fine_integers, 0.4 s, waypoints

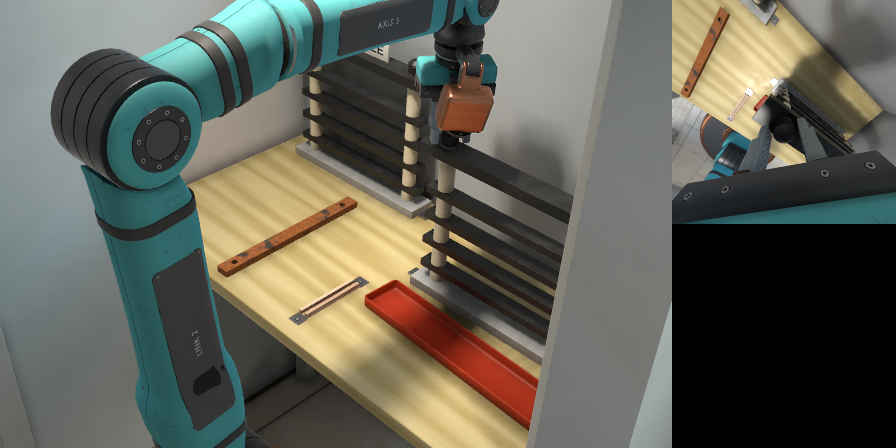R 545 12 299, 0 0 -100, 78 -62 0, 37. Camera -393 -704 945, 57 59 -57, 72 -69 0
54451,1226,29859,-28274,-13623,56,3719

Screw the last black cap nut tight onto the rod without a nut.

54379,1222,29945,-18185,-25641,-74,3719
